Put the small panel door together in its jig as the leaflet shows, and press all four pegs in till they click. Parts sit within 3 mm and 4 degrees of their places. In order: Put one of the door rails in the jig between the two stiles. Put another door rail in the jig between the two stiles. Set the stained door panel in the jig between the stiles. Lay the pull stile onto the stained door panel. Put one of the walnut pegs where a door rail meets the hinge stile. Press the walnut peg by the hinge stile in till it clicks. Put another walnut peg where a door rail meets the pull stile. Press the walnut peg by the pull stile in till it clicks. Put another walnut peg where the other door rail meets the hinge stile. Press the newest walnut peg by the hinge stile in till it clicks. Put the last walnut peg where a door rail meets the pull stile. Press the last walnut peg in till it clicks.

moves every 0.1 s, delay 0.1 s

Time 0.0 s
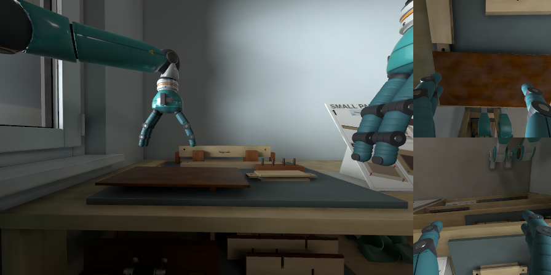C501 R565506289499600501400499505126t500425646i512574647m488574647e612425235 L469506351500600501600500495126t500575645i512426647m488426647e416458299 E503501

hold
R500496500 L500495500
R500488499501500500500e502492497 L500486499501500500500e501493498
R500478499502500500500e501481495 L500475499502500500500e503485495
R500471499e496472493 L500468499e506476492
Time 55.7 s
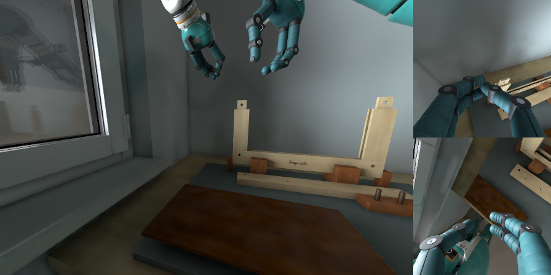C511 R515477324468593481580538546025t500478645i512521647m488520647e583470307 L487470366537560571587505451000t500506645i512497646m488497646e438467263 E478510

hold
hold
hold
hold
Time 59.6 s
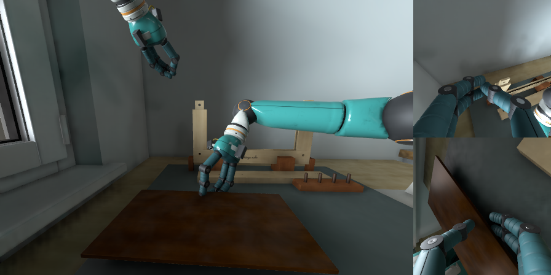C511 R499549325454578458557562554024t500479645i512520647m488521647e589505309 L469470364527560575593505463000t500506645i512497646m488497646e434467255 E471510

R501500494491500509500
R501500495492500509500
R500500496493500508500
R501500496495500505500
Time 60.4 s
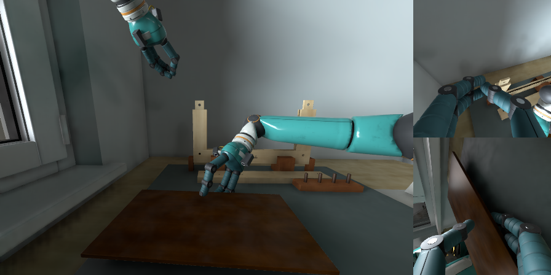C511 R500549321441561447544579542023t500479645i512520647m488520647e592512305 L469470364527560575593505463000t500506645i512497646m488497646e434467255 E471510

Rt500505500i500495500
Ri500495500
Rt500505500i500500499
Rt500505500i500501500
hold
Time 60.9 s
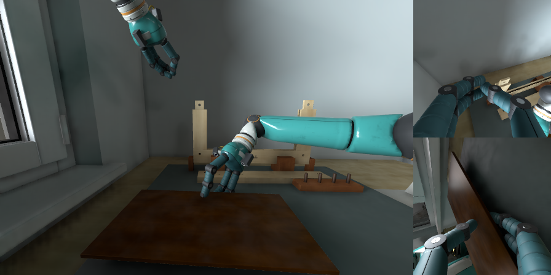C511 R500549321442561447544579542016t500485645i512518647m488520647e591512305 L469470364527560575593505463000t500506645i512497646m488497646e434467255 E471510

Rt500505500
R500500500t500505500
hold
Rt500505500
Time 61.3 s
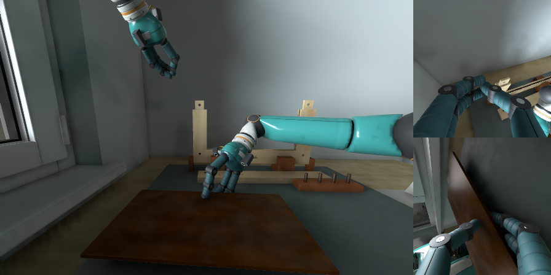C511 R499549321442561447544579542011t500491645i512519647m488520647e591512305 L469470364527560575593505463000t500506645i512497646m488497646e434467255 E471510

Rt500502499i500496499m500497499
Rt500505497i500493498m500494498
Rt500505496i500492497m500493498
Rt500506496
Rt500506497
Ri500494498m500495499
hold
R500499500501500500500t500508497i500492497m500493498
R501495499503499502500t500512494i500488496m500490497
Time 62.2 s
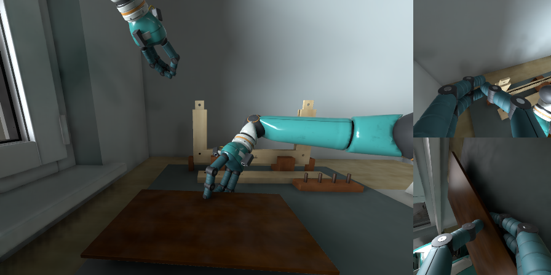C511 R499549321441561447544579542005t500494644i512516646m488517646e592512305 L469470364527560575593505463000t500506645i512497646m488497646e434467255 E471510

R502489498505499505500t500513493m500489496
R504483498507498508500t500513494i500487495
R505479499509497511500
R505475502511496512500t500511495i500487495m500489496
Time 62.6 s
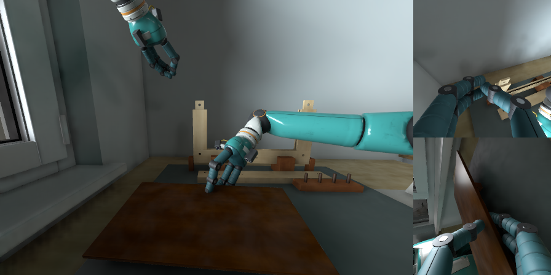C511 R501542321436559451533579552002t500496643i512515646m488516646e597511303 L469470364527560575593505463000t500506645i512497646m488497646e434467255 E471510

R504473504512496511500t500513493i500485494m500488495
R504470508513494510500t500515492i500484494m500486495
R504467511514493510500t500516490i500483493m500486494
R503465513515493509500t500517490
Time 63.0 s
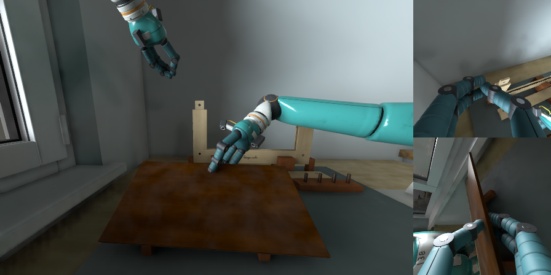C511 R502531323431558456518573566001t500496644i512514646m488514645e600508302 L469470364527560575593505463000t500506645i512497646m488497646e434467255 E471510

R504466512515493507500t500518490m500487495
R504465513517494505500
R504463514518496502500
R507459517517497501500t500519488i500487495
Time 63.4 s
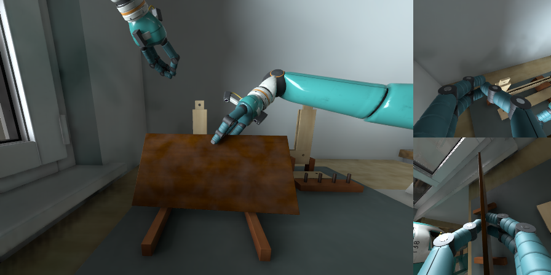C511 R504514330429562466505552585001t500495644i512512645m488514645e601500304 L469470364527560575593505463000t500506645i512497646m488497646e434467255 E471510

R512456519516498501500
R516454522514499500500e503470504
R519455523512500499500
R520455524511500500500
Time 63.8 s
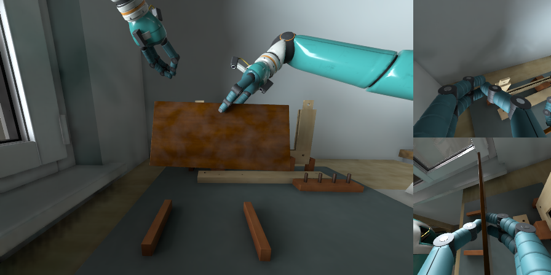C511 R509497338430567478503534594001t500495644i512512645m488514645e601491306 L469470364527560575593505463000t500506645i512497646m488497646e434467255 E471510

R520456524511500500500
R522458523510500500500
R525461520509500499500
R527466518509500499500
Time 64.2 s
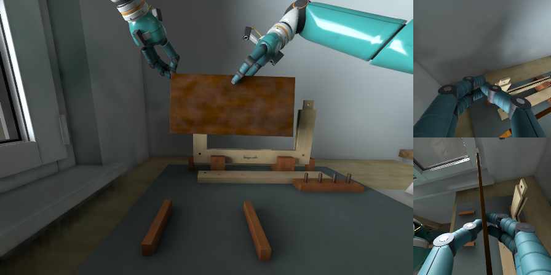C511 R520476349430571489503518598001t500495644i512512645m488514645e600478308 L469470364527560575593505463000t500506645i512497646m488497646e434467255 E471510

R529469517509500500500
R529472516508500500500
R528475515507500500500
R523480512506500500500
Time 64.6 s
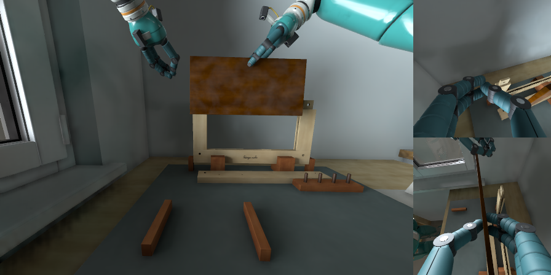C511 R533464357430571498503505600001t500495644i512513645m488514645e600470307 L469470364527560575593505463000t500506645i512497646m488497646e434467255 E471510

R517485508504501500500
R509492505502501500500
R503497502501500500500
hold
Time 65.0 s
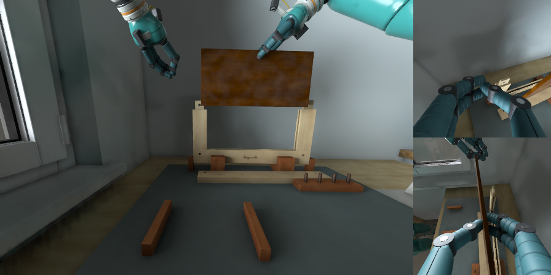C511 R537460359430571501503501600001t500495644i512513645m488514645e600468307 L469470364527560575593505463000t500506645i512497646m488497646e434467255 E471510

hold
R501499503499502500500
R503500507498503500500
R504500511498504500500
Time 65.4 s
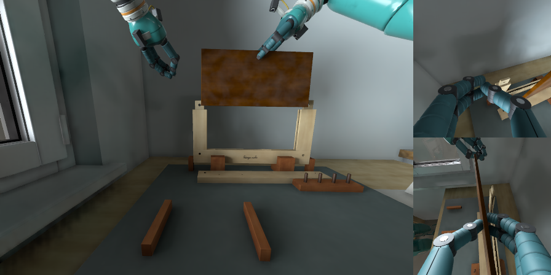C511 R538460360430571502505502600001t500495644i512513645m488514645e600468307 L469470364527560575593505463000t500506645i512497646m488497646e434467255 E471510

R504500513498505499500
R503500512498504499500
R501500510499503500500
R501499508
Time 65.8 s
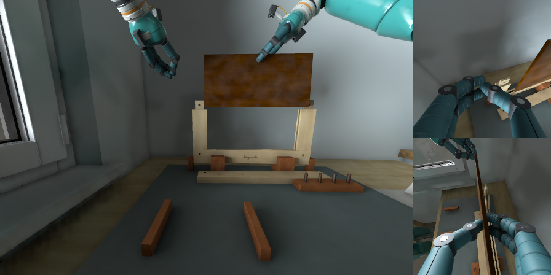C511 R539461366431572504511506599001t500496644i512513645m488514645e596466309 L469470364527560575593505463000t500506645i512497646m488497646e434467255 E471510

R501499506
hold
hold
hold
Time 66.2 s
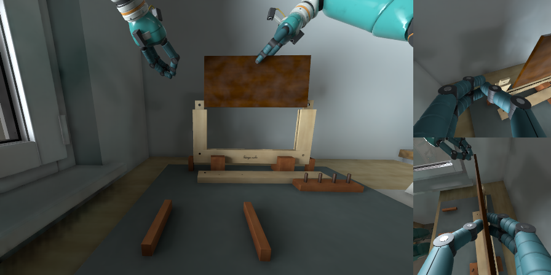C511 R539461368431572504511505599001t500496644i512513645m488514645e595466309 L469470364527560575593505463000t500506645i512497646m488497646e434467255 E471510

hold
R500499501501500500500
R500499503503500500500
R500499504504500499500
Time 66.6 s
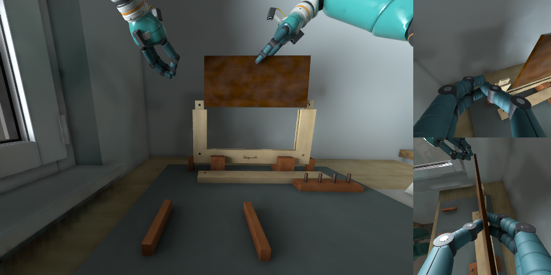C511 R539461369431572506511503599001t500496644i512513645m488514645e595466309 L469470364527560575593505463000t500506645i512497646m488497646e434467255 E471510

R500500504505500499500
R500500503505500499500
R500500503
R500499501501500500500
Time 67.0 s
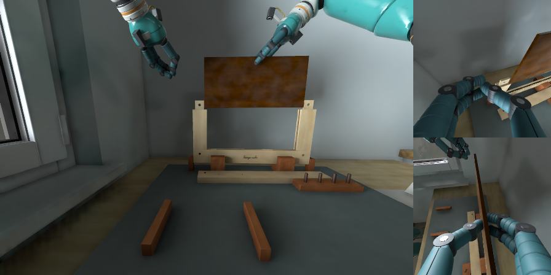C511 R539461370432572510512497599001t500496644i512513646m488514645e596466309 L469470364527560575593505463000t500506645i512497646m488497646e434467255 E471510

hold
hold
hold
R500501501501501500500
hold
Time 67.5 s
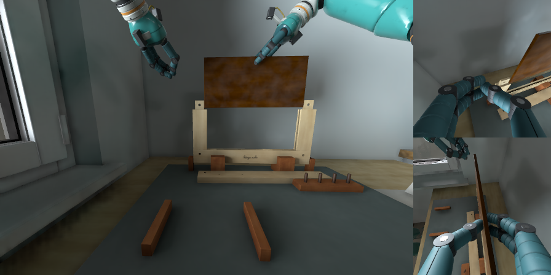C511 R539461370432572510512497599001t500496644i512513646m488514645e596466309 L469470364527560575593505463000t500506645i512497646m488497646e434467255 E471510

R501500501501501500500
hold
R500499500
hold
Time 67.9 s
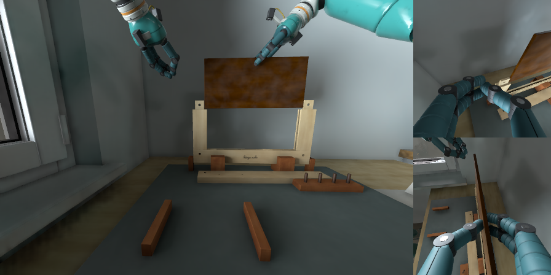C511 R539461371432572512513496599001t500496644i512513646m488514645e597466309 L469470364527560575593505463000t500506645i512497646m488497646e434467255 E471510

hold
R499501500
R499503500
R500505499
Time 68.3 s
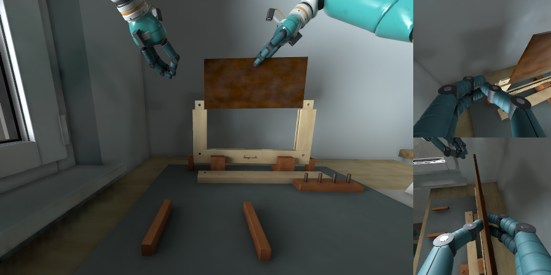C511 R539462371432572512513496599001t500496644i512513646m488514645e597467309 L469470364527560575593505463000t500506645i512497646m488497646e434467255 E471510

R500504499
R500504500
R500503500
R500503500
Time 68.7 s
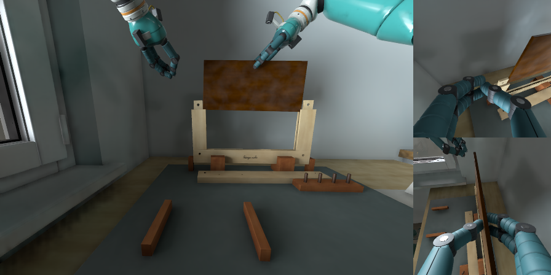C511 R539464371432572512513496599001t500496644i512513646m488514645e598468308 L469470364527560575593505463000t500506645i512497646m488497646e434467255 E471510

R500503500
hold
R500499500
hold
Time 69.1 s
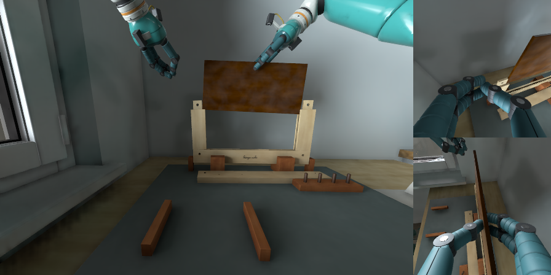C511 R539464371432572512513496599001t500496644i512513646m488514645e598469308 L469470364527560575593505463000t500506645i512497646m488497646e434468255 E471510

R499499500
hold
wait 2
R500497500
R500494500
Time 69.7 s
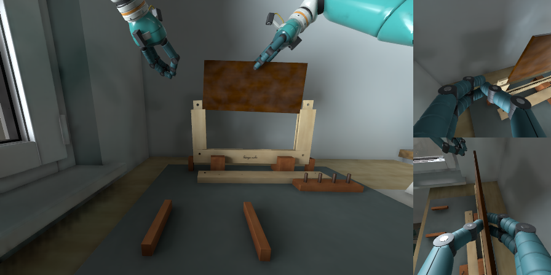C511 R539464371432572512513496599001t500496644i512513646m488514645e598468308 L469470364527560575593505463000t500506645i512497646m488497646e434468255 E471510

R500491500
R500490499
R500491499
R500493500
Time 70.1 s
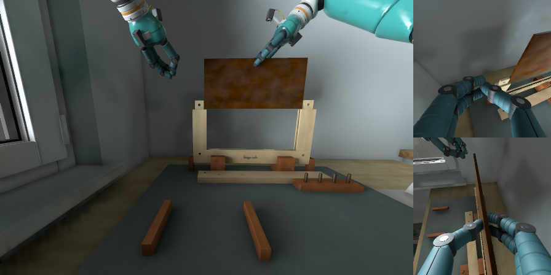C511 R539461371432572512513496599001t500496644i512513646m488514645e597467309 L469470364527560575593505463000t500506645i512497646m488497646e434467255 E471510

R500496500
hold
hold
R500501499
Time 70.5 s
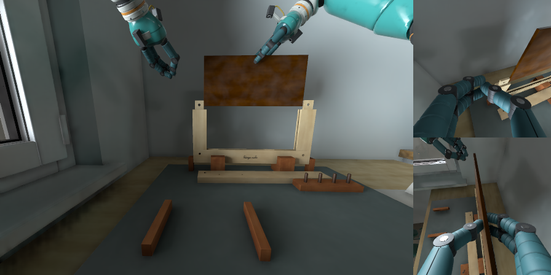C511 R539460371432572512513496599001t500496644i512513646m488514645e596466309 L469470364527560575593505463000t500506645i512497646m488497646e434467255 E471510

R500502499501501500500
R501503499
R501503498501501500500
R501502499501500500500
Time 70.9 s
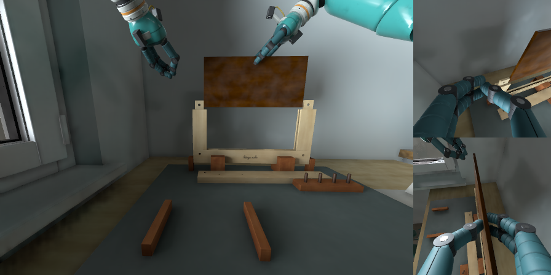C511 R539461370432572513514495599001t500496644i512513646m488514645e598467308 L469470364527560575593505463000t500506645i512497646m488497646e434467255 E471510

hold
hold
hold
R499500499
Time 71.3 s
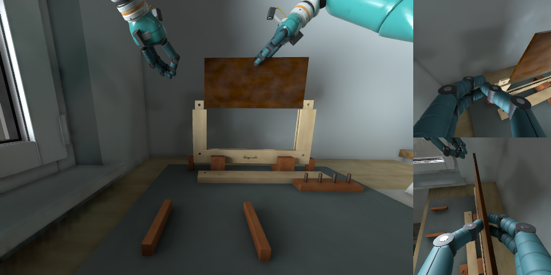C511 R539461370432572514514494599001t500496644i512513646m488514645e598467308 L469470364527560575593505463000t500506645i512497646m488497646e434467255 E471510

R499502499
R500503500
R500503500
R500503500
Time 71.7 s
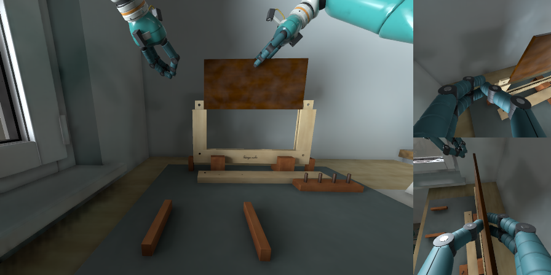C511 R539462370432572514514494599001t500496644i512513646m488514645e598468308 L469470364527560575593505463000t500506645i512497646m488497646e434467255 E471510

R500503500
R500503499
R500503499
R500502500
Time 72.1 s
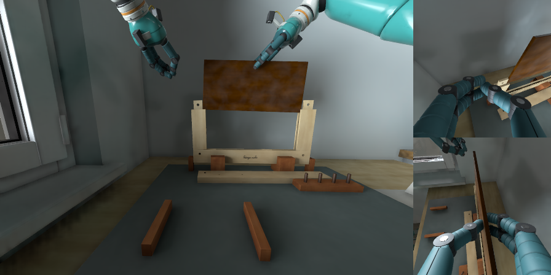C511 R539464370432572514514494599001t500496644i512513646m488514645e599469308 L469470364527560575593505463000t500506645i512497646m488497646e434467255 E471510

Rt500518490i500485494
hold
hold
R500498500
R500496500
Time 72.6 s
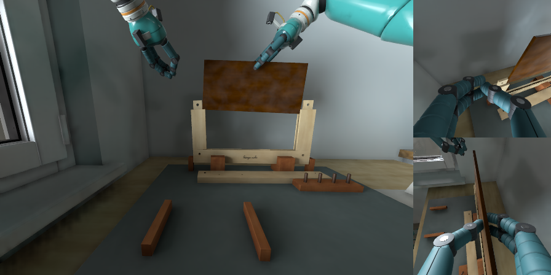C511 R539464370432572514514494599001t500496644i512513646m488514645e599469308 L469470364527560575593505463000t500506645i512497646m488497646e434468255 E471510

R499494500
R499492499
R500491499
R501492500
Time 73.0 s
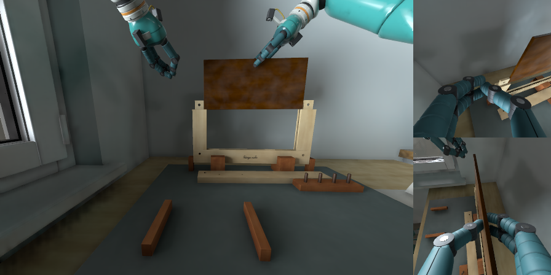C511 R539461370432572514514494599001t500496644i512513646m488514645e598467308 L469470364527560575593505463000t500506645i512497646m488497646e434467255 E471510

R500493500
R500495500
hold
hold
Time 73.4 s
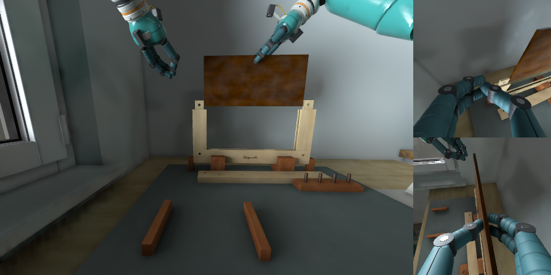C511 R539460370432572514514494599001t500496644i512513646m488514645e597466308 L469470364527560575593505463000t500506645i512497646m488497646e434467255 E471510

hold
hold
R500501500
R501502500
R501503500
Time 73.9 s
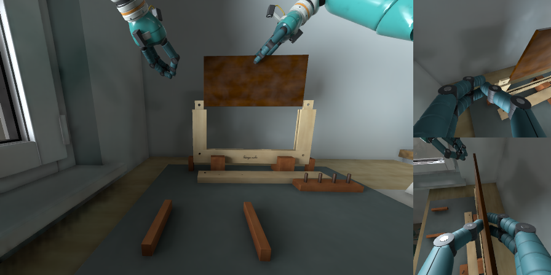C511 R539460370432572514514494599001t500496644i512513646m488514645e597466308 L469470364527560575593505463000t500506645i512497646m488497646e434467255 E471510

R501503500
R500503500
R500503500
hold
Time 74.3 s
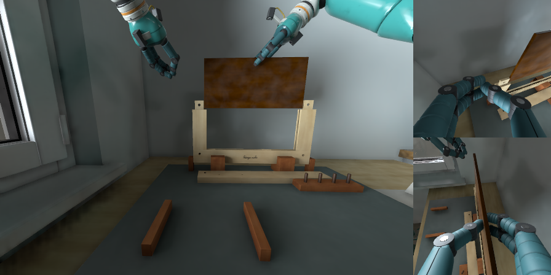C511 R539462371432572514514494599001t500496644i512513646m488514645e598467308 L469470364527560575593505463000t500506645i512497646m488497646e434467255 E471510

R500502500
R500503499
R501504499
R501503500
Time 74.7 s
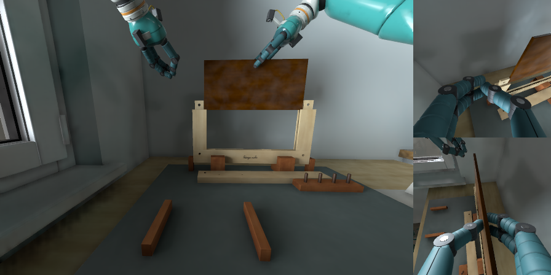C511 R539463370432572514514494599001t500496644i512513646m488514645e598468308 L469470364527560575593505463000t500506645i512497646m488497646e434467255 E471510

R500502500
R499502500
R500502499
R500501499
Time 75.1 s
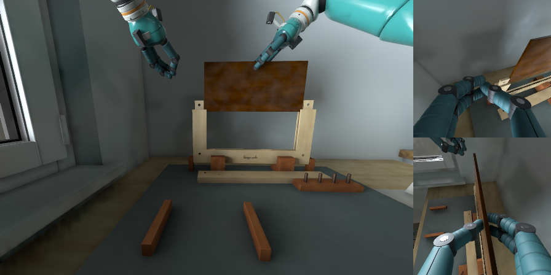C511 R539464371432572514514494599001t500496644i512513646m488514645e599469308 L469470364527560575593505463000t500506645i512497646m488497646e434467255 E471510

hold
hold
R500505500
R500512500
R501519500
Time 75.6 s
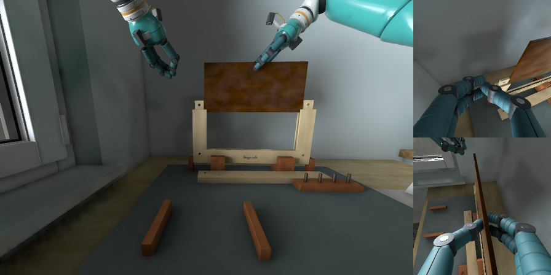C511 R539466370432572514514494599001t500496644i512513646m488514645e600471307 L469470364527560575593505463000t500506645i512497646m488497646e434467255 E471510

R501522500
R501524500
R500524500
R500525500
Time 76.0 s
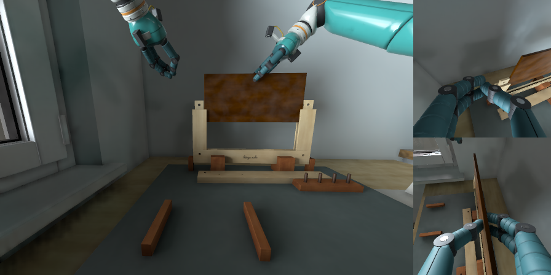C511 R539475371432572514514494599001t500496644i512513646m488514645e603475306 L469470364527560575593505463000t500506645i512497646m488497646e434467255 E471510

R500524500
R501525500e509509494
R501524499e509508494
R501523499e507509495
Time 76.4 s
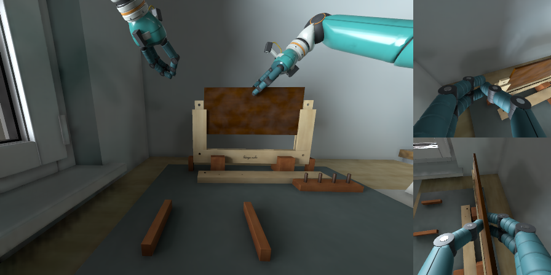C511 R539487371432572514514494599001t500496644i512513646m488514645e608481303 L469470364527560575593505463000t500506645i512497646m488497646e434468255 E471510

R500522500e505509496
R500518500
R500514500
R500506500
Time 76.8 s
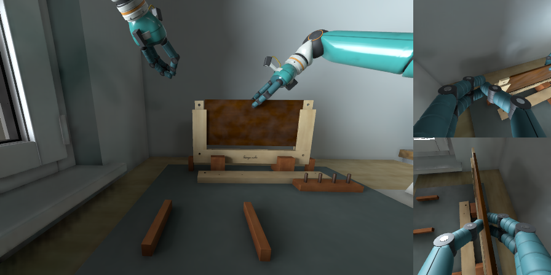C511 R539496371432572514514494599001t500496644i512513646m488514645e610484301 L469470364527560575593505463000t500506645i512497646m488497646e434467255 E471510

hold
hold
R501500500
R501501500
R500502500
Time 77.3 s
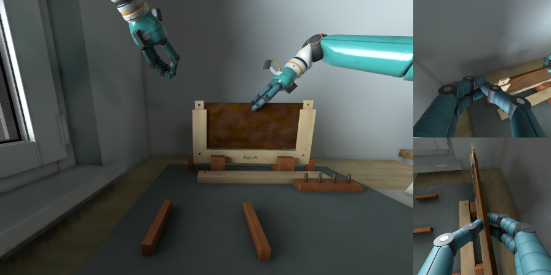C511 R539498371432572514514494599001t500496644i512513646m488514645e610485301 L469470364527560575593505463000t500506645i512497646m488497646e434467255 E471510

R500503500
R500504499
R500504499
R500503500
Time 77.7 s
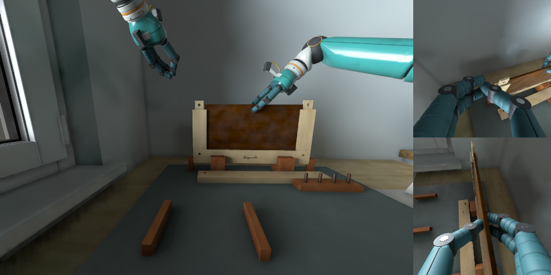C511 R539499371432572514514494599001t500496644i512513646m488514645e611485301 L469470364527560575593505463000t500506645i512497646m488497646e434467255 E471510

R500503500
R500503500
R500503500
hold
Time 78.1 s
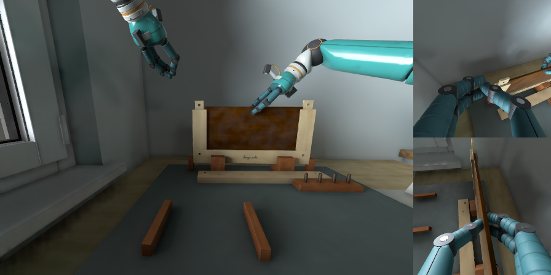C511 R539501371432572514514494599001t500496644i512513646m488514645e611486300 L469470364527560575593505463000t500506645i512497646m488497646e434467255 E471510

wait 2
R500500500t500509495i500492497m500493498
Rt500499500i500499500m500499500
Rt500498500i500501500m500501500
Rt500498500i500503500m500503500
Rt500497500i500504500m500504500
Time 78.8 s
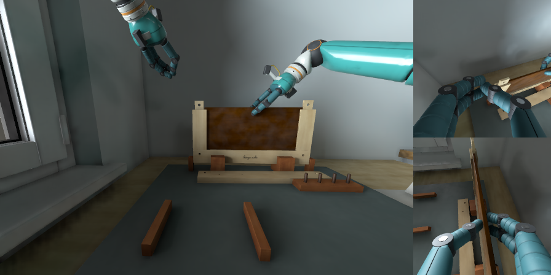C511 R539501371432572514514494599004t500493644i512514646m488515646e611486301 L469470364527560575593505463000t500506645i512497646m488497646e434468255 E471510

Rt500488500i500509500m500509500
Rt500486501i500507501m500508501
Ri500503500m500504501
Rm500499501
